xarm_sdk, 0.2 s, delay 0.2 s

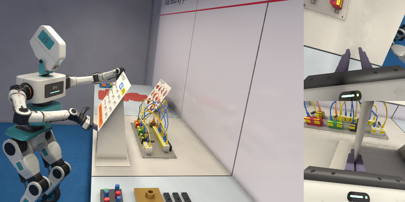R 606 -58 60, 76 44 -47, 50 -87 -1, 3. L 464 421 140, 10 -8 -99, -58 -81 0, 32. Base. Camera 1357 -1567 752, -29 92 -25, 94 32 11
right.set_servo_cartesian([605.9, -58.0, 60.4, -179.1, -61.6, 29.3])
right.set_gripper_position(19)
left.set_servo_cartesian([464.3, 421.2, 140.0, 179.8, -7.4, -35.8])
left.set_gripper_position(210)
base.move(0.0, 0.0, 0.0)

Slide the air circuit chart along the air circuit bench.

right.set_servo_cartesian([577.7, 9.6, 61.0, -180.5, -61.8, 31.5])
right.set_gripper_position(0)
left.set_servo_cartesian([464.2, 421.1, 140.4, 179.8, -7.5, -35.8])
base.move(0.2, 0.0, 0.0)
